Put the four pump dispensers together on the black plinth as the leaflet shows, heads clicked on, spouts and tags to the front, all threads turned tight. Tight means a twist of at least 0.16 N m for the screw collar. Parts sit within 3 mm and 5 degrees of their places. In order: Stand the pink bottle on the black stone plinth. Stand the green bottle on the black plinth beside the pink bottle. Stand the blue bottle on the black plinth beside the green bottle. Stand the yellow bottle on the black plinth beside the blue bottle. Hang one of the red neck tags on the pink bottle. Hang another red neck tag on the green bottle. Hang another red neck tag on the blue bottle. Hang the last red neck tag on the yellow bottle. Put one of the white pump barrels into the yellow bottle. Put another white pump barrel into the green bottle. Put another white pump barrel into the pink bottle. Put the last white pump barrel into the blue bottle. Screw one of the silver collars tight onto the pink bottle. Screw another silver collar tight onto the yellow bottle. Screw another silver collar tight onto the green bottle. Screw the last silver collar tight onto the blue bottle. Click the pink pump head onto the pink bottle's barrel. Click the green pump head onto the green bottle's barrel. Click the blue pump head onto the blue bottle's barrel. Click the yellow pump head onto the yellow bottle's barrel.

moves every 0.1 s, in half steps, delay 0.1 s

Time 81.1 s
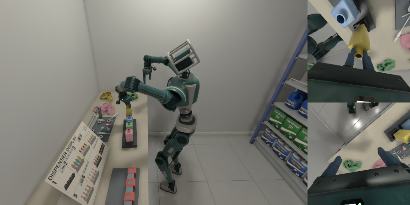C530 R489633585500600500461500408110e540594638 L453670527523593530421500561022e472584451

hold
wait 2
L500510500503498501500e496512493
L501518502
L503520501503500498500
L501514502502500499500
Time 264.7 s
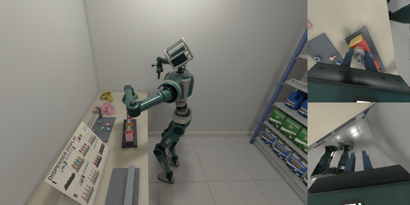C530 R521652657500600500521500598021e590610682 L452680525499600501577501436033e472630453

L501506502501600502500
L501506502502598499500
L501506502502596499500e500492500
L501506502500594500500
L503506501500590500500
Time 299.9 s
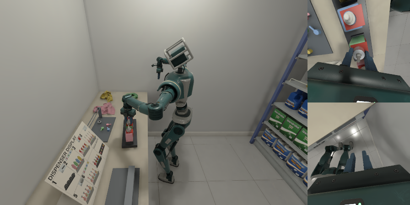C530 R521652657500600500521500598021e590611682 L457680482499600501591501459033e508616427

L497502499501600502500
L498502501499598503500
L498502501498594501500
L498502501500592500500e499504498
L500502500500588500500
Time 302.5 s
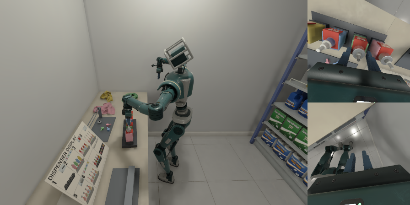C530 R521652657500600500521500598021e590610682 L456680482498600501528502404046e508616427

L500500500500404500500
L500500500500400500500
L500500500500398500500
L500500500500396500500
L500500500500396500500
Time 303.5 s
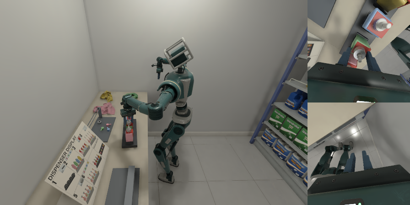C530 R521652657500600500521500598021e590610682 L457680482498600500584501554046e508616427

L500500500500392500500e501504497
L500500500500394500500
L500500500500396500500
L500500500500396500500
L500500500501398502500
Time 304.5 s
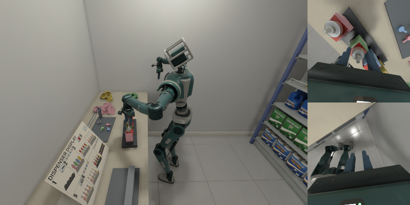C530 R521652657500600500521500598021e590610682 L457680482499600501423498564046e508615427

L500500500500416500500
L500500500500420500500
L500500500500424500500
L500500500500436500483
L500500500500466500500
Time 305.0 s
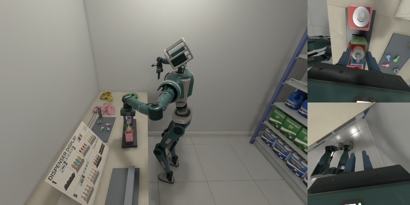C530 R521652657500600500521500598021e590610682 L457680482499600501400499494046e508616427

L500500500500490500500
hold
L500500500500510500500
L500500500500538500495
L500500500500564500500
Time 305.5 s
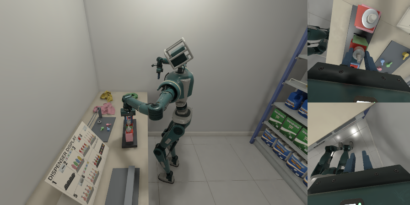C530 R521652657500600500521500598021e590610682 L457680482499600501402499481033e508616427

L500500500500576500500
L499500498500580500500
L499500498500584500500
L500502500500588500500
L500502500498592501500
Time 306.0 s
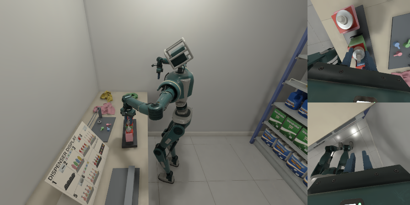C530 R521652657500600500521500598021e590610682 L457680482499600502411498546033e508616427

L500502500498596501500
L499502498500598500500
L499502498500600500500e499506498
L501502497498602501500
L501502497498604501500
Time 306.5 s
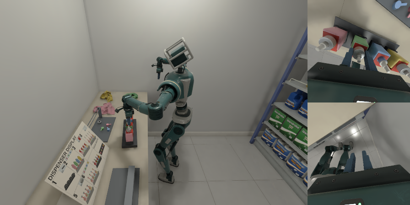C530 R521652657500600500521500598021e590610682 L457680482499600502478498598033e508616427

L501502497497604499500
L499502498497604499500
L499502498498606501500
L499502498498608501500
L499500498498608501500
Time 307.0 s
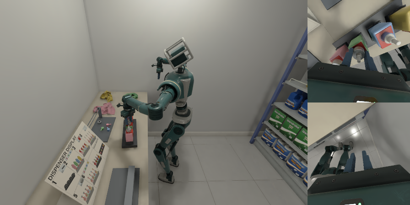C530 R521652657500600500521500598021e590610682 L457681482499600502567500574033e508616427

L499500498498608501500
L499500498498606501500
L499500498498606501500
L497502499498606501500e501504497
L497502499501604502500
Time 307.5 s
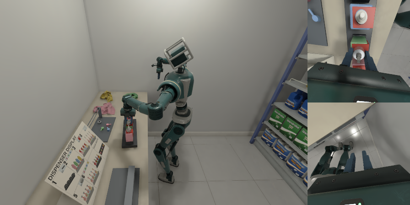C530 R521652657500600500521500598021e590610682 L457681482499600501599501486033e508615427

L498502501501600502500
L498502501500598500500
L498502501498598501500
L499500498500596500500
L499500498501592502500
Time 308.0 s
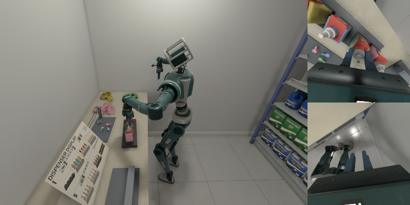C530 R521652657500600500521500598021e590611682 L457681482499600501549501413033e507616427

L499502498500588500500
L500502500498586501500
L500502500498582501500
L502500499500578500500e499510498
L502500499499566498500
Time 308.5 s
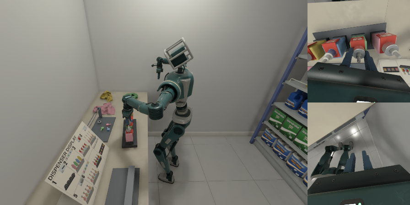C530 R521652657500600500521500598021e590611682 L456681482498600502472501404033e508615427

L499500498498536501500
hold
L502502499500502500500
hold
L502502499499502498500
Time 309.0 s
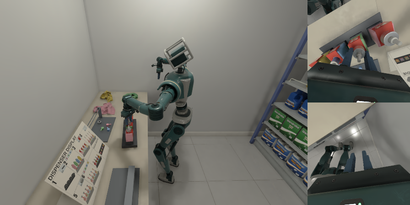C530 R521652657500600500521500598021e590611682 L456681482498600502446500416033e508616427

hold
hold
L499502498500502500515
hold
L500500500
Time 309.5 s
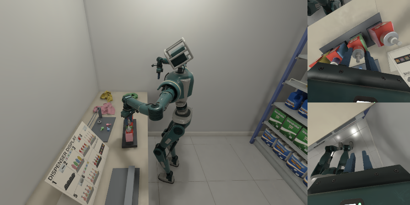C530 R521652657500600500521500598021e590611682 L457681482498600501445500416042e508616427

hold
hold
hold
L495474503
L484454508501498502500
L452466526500492507500
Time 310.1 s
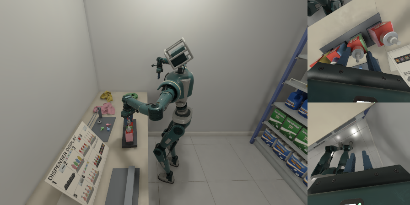C530 R521652657500600500521500598021e590611682 L456679482498600501445500417048e508616427

L421494543499486513504
L403518552499480517500
L401530553501476521500
L403534552502476522500
L403534552503474524500
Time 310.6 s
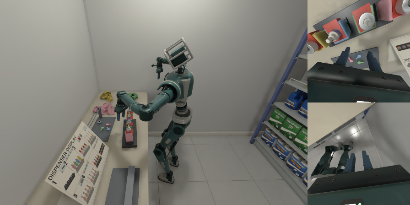C530 R520652657500600500521500598021e590611682 L437678492487599501457495410052e492624435

L401534553504474526500
L400534555506474527500
L401532553506474527500
L403532552507474526500
L403534552509476525500
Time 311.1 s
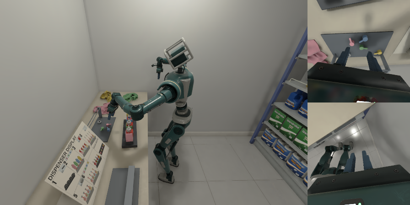C530 R521652657500600500521500598021e590611682 L411686506466594499481493402052e477633449

L403534552509478525500
L406538550510480522500
L415542545507484519500
L437544528506490513500
L465540513
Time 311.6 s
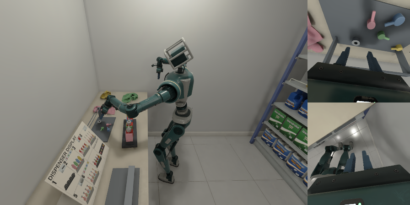C530 R521652657500600500521500598021e590611682 L386696519450586498502499400052e466642468

L487526501
L497510499499500503500
hold
hold
hold
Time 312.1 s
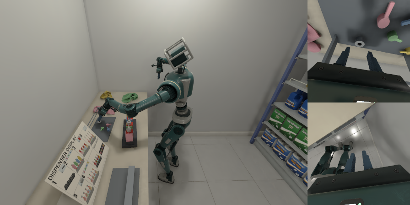C530 R521652657500600500521500598021e590611682 L382701521447585498504500400052e465645472

L497518499503500501500
L494534499
L492546498503502501500
L490544499
L490536499
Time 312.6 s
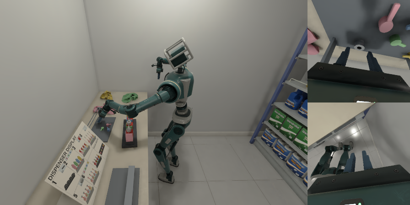C530 R521652657500600500521500598021e590611682 L381707521446584500503502400052e466647474

L494522502
L497512499
hold
hold
L500500500500500500474
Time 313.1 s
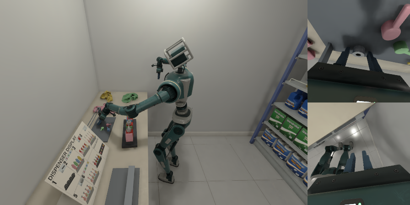C530 R521652657500600500521500598021e590611682 L379713521446584500503502400052e466649476

L500500500
hold
hold
hold
hold
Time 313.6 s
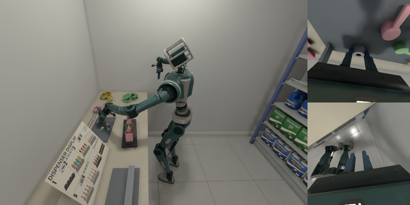C530 R521652657500600500521500598021e590611682 L379713521446584500503502400033e466649476

L500500500500500500492
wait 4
L524486501
L550470501500498500500
L562442496502490499500
L561420495502480496500
L550402492501472494500
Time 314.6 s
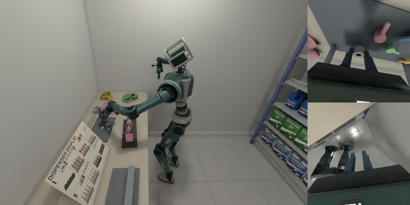C530 R521652657500600500521500598021e590611682 L388707521446584499506503400033e468647469

L538396490500468493500
L530392488502464492500
L527394487500462493500
L527396487500460496500
L530400488500460496500
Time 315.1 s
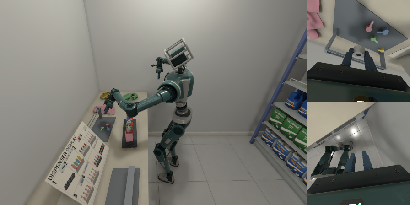C530 R521652657500600500521500598021e590611682 L398680518454587486534503406033e466638465

L541408486500460496500
L553420483498460497500e490454504
L571440478497460499500e499442487
L587458473496460500500e507442474
L597478469496460500500e512454471
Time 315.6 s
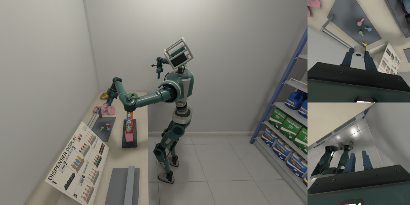C530 R521652657500600500521500598021e590610682 L411659514464588471564501423033e464627466

Re499496498 L603490468496460500500e515446471
L607498467495460503500e519434471
L612498467495462503500e522434472
L612502467495466503500e523444476
L604510469494470502500e519458481
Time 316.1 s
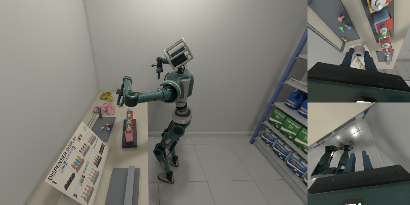C530 R521652657500600500521500598021e590610682 L438656507474586457586501450033e469612458

L570524479496480500500e511474491
L531534490e504484500
L510528496500496500500
hold
hold
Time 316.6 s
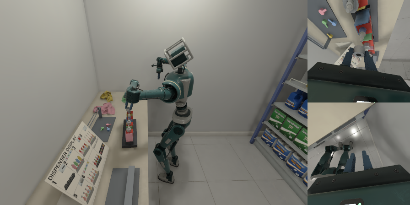C530 R521652657500600500521500598021e590610682 L454662502480585451593500463033e471606456

hold
hold
L502514503502500499500e499492503
L505532508504500500500e497490507
L506546506
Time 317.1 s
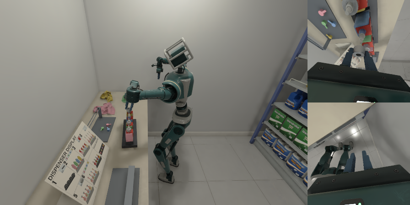C530 R521652657500600500521500598021e590610682 L454664503480585451593500463033e471605456

L504552502
L501544502
L500532500
L500516500
hold
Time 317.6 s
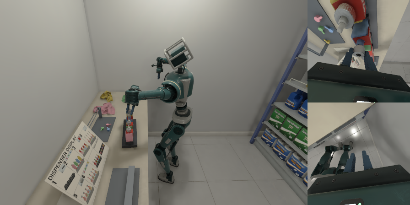C530 R521652657500600500521500598021e590610682 L455675503480586452593501463033e469608458

hold
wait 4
L499500498502500499500
hold
L499500498
hold
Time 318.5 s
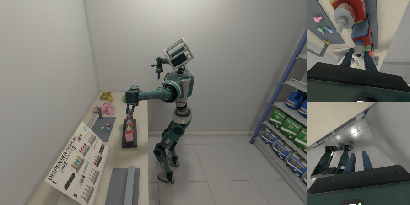C530 R521652657500600500521500598021e590610682 L455675503481586453593501463033e470608457

L500504500
L500508500
L500512500
L500510500
L500508500
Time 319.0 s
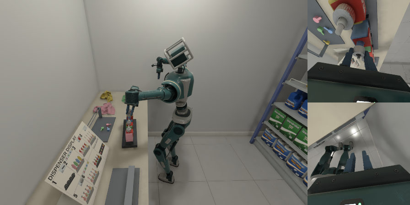C530 R521652657500600500521500598021e590610682 L455676503481586453593501463033e470609457

hold
hold
L500500500
L500492500
hold
hold
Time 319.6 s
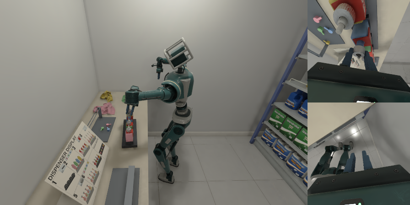C530 R521652657500600500521500598021e590610682 L454675503481586453593501463033e470609457

hold
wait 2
L499498498
L498498497
hold
L496500498
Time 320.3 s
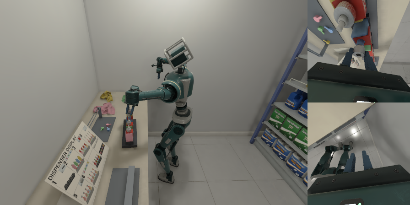C530 R521652657500600500521500598021e590610682 L454675503481586453593501463033e470608457

hold
hold
L503500501
L506500501
L505500504
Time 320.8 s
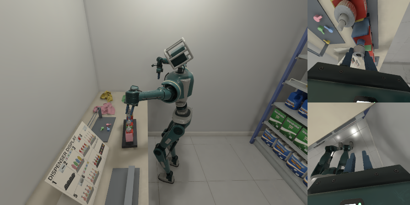C530 R521652657500600500521500598021e590610682 L454675503481586453593501463033e470608456

hold
hold
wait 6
L499500498
L498502497
L496502498
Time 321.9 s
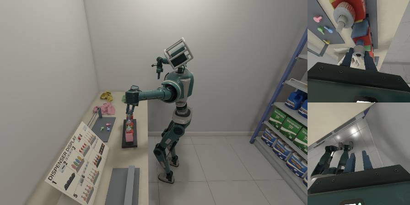C530 R521652657500600500521500598021e590610682 L455675503481586453593501463033e470608457

L496500498
hold
hold
L502500503
L505500504
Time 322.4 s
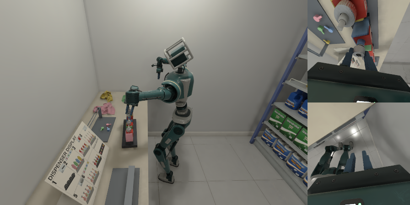C530 R521652657500600500521500598021e590610682 L454675502481586453593501463033e470609456

hold
L503500501
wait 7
L499500498
L497500499
L494500499
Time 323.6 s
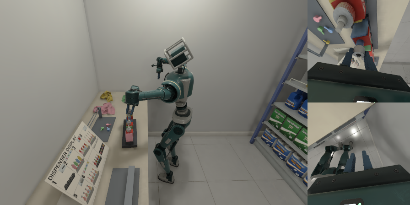C530 R521652657500600500521500598021e590610682 L455675503481586453593501463033e470609457

hold
hold
hold
L503500501
hold
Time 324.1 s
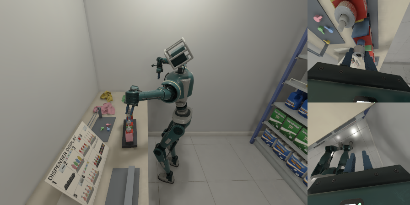C530 R521652657500600500521500598021e590610682 L454675503481586453593501463033e470609456

L504500502
hold
L503500501
hold
hold
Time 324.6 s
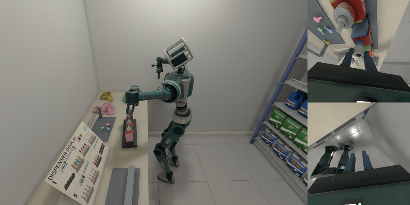C530 R521652657500600500521500598021e590610682 L455675503481586453593501463033e470609457

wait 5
L500500500499500503500
L500504500
L500510500
L500512500
L500510500
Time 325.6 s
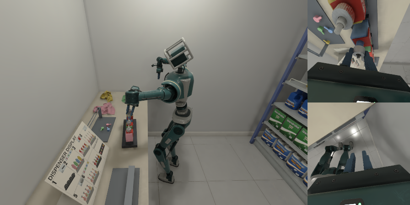C530 R521652657500600500521500598021e590610682 L455676503480586453593502463033e470609457

hold
hold
L500500500
L500494500
L500492500
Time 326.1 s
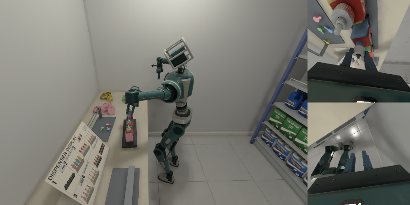C530 R521652657500600500521500598021e590610682 L455676503480586452593502463033e469609457

hold
hold
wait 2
L498500501
L497500502
L497500502
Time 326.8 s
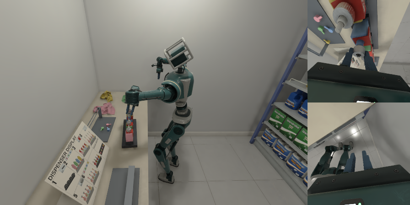C530 R521652657500600500521500598021e590610682 L455675503480586453593502463033e470609457

L497500502
hold
hold
L502500499
L503500498
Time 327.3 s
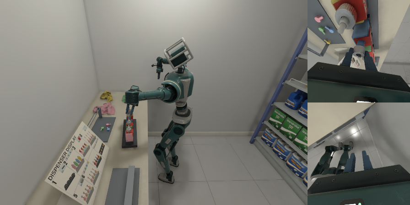C530 R521652657500600500521500598021e590610682 L454675503480586453593502463033e470609457

L504500495
hold
hold
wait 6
L501500502499500498500
hold
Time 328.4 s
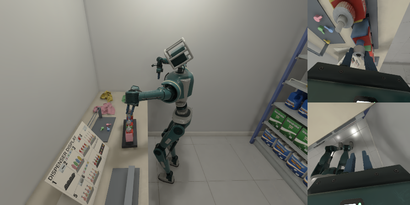C530 R521652657500600500521500598021e590610682 L455675503480586453593502463033e470609457

L501500502
hold
L500504500
L500508500
L500512500e498496501
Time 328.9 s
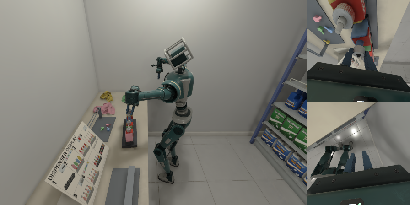C530 R521652657500600500521500598021e590610682 L455675503480586452593501463033e470609457

L500510500
L500510500
hold
hold
L500502500
L500494500
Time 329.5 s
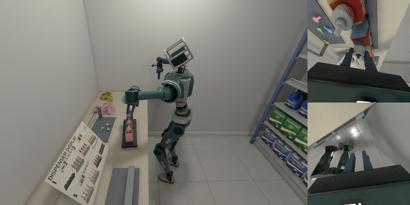C530 R521652657500600500521500598021e590610682 L455676503480585451593501463033e469608458

L500492500
hold
hold
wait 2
L498500497
L495500496
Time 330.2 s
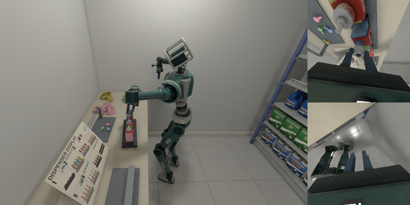C530 R521652657500600500521500598021e590610682 L455675503480586452593501463033e470608457

L495500496
L496500498
hold
hold
L503500501
L504500502
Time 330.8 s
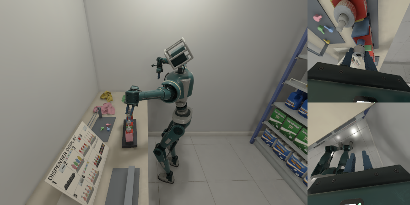C530 R521652657500600500521500598021e590610682 L454675502480586452593501463033e470608457

L505500504
hold
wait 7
L501500502
L502500503502500499500
hold
